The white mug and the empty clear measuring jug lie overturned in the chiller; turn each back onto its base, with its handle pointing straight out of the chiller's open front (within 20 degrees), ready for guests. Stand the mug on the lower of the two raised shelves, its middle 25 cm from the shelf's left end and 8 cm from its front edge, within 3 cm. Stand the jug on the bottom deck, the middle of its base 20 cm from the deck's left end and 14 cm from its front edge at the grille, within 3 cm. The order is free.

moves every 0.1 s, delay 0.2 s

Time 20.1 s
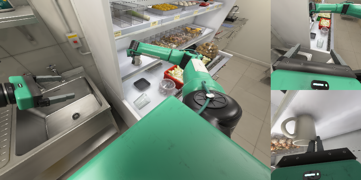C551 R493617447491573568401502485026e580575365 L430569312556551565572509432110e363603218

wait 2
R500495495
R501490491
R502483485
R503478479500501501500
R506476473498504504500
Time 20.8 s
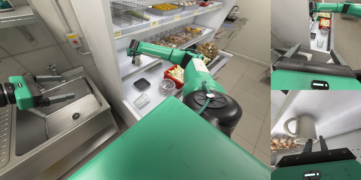C551 R494613444491573568401502485026e582574365 L430569312556551565572508432110e363603218

R509477470496508509500
R513482470493514514500
R516489470490519519505
R519494471488524523500
R520497472487527525505
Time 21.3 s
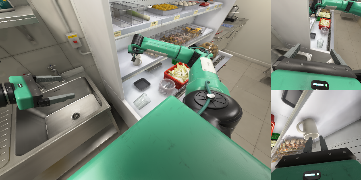C551 R499604430489577563402482505031e592570361 L430569312556551565572509432110e363603218

R519499473485529525500
R518500474485530524505
R518501475484531522500
R517502475484531521505
R516502476484531520500
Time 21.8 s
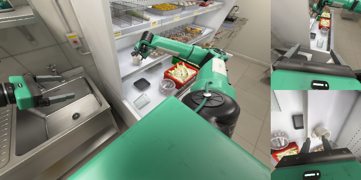C551 R509604416483586549434453559041e604567354 L429569313556551565572509432110e363603218

R516504477483532519504
R516504478482532518500
R515505479482533517500
R514507480482533515500
R513507481482533513500
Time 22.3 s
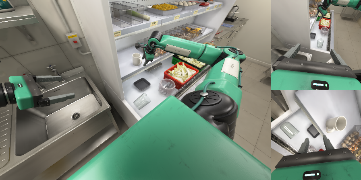C551 R518606405477592532497466594050e614562346 L429569313556551565572509432110e363603218

R511507483483530511500
R509506486486525509503
R506505490490518506500
R504503493493511504500
R502500496496506502500
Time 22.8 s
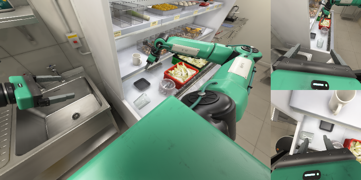C551 R523610398473594519547496588053e619557341 L429569313556551565572509432110e363603218

hold
hold
R500499498
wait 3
R499499499500501500500
R496500500499502500500
R491501501498504501500
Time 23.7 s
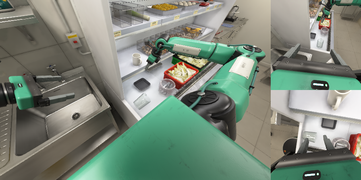C551 R524611397472594517552500586053e620557341 L429569313556551565572509432110e363603218

R487502503497506501500
R484503504496509501500
R481506504495512502500e482523515
R479509503493515503500e480530515
R480513502491517503500e479536513
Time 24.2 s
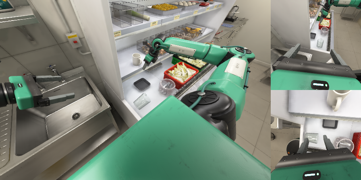C551 R518612399472595515561505579053e614564346 L429569313556551565572509432110e363603218

R481515502490520504500e476541511
R484520501488523504500e477546506
R488526500485526504500e477551501
R494530498483528504500e478554495
R501535496481530503500e480556488
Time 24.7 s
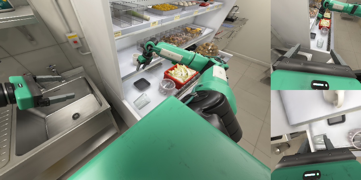C551 R508621401470595507584522550053e603585350 L429569313556551565572509432110e363603218

R508540493480532502500e483555481
R515544490479533500500e486553476
R522546487478532499500e488550471
R527546484478531498500e490546468
R531546480479530497500e493540466
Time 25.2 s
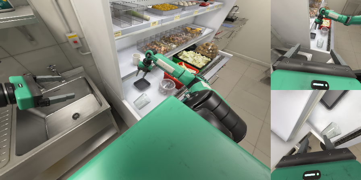C551 R512642398466594491594532486053e596613339 L430569312556551565572509432110e363603218

R532543478480528495500e495533466
R531539477482524495500e496527469
R527533478484520496500e497521473
R523526481487516496500e497516478
R518518485491512496500e498511484
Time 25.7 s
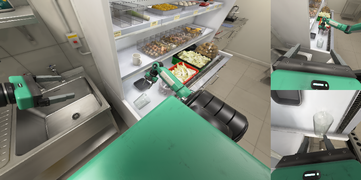C551 R528665388463589475574512433053e594630321 L429569313556551565572509432110e363603218

R511510490494507498500e499506491
R504503495
hold
hold
hold
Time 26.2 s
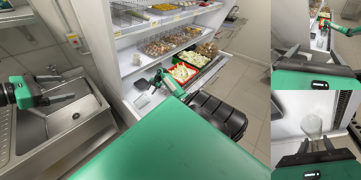C551 R534672383461587469563500422053e594633316 L429569313556551565572509432110e363603219

R500499499
hold
hold
R499499499
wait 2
R500499499
hold
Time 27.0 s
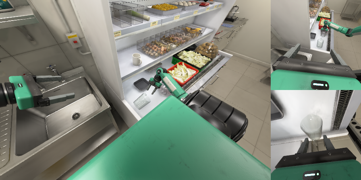C551 R534672384462587469563500422053e594633316 L429569313556551565572509432110e363603218

R497500498
R492500496e501498503
R485502493500500499500e503495505
R479503491e498498505
R473506488
R471508485499500500500
R473510484
